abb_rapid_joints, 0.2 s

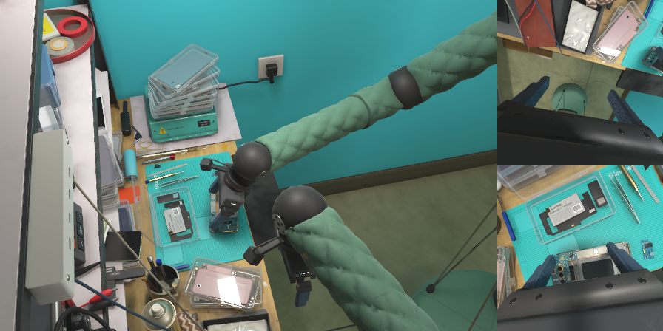R joints 21 26 -26 90 16 -74 34, 845 -308 42, 46 -10 -88, -16 -99 2, 98. L joints 68 29 -83 100 70 -90 70, 740 10 241, 0 0 -100, 0 -100 0, 110. Torso joints 857. Camera 919 433 1136, -14 -61 -78, -98 22 0
T_ROB_R: MoveAbsJ [20.7,26.3,-26.2,89.9,15.5,-74.3,33.7], vmax, fine, tool0;
T_ROB_R: g_MoveTo 97.5;
T_ROB_L: MoveAbsJ [68.4,28.6,-83.0,100.2,70.3,-89.7,70.5], vmax, fine, tool0;
T_ROB_L: g_MoveTo 110.0;
Set_torso [857.3];

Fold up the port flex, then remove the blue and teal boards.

T_ROB_R: MoveAbsJ [22.9,24.9,-27.7,88.4,16.5,-74.1,31.0], vmax, fine, tool0;
T_ROB_R: g_MoveTo 92.0;
T_ROB_L: MoveAbsJ [68.4,28.6,-83.0,100.1,70.4,-89.7,70.4], vmax, fine, tool0;
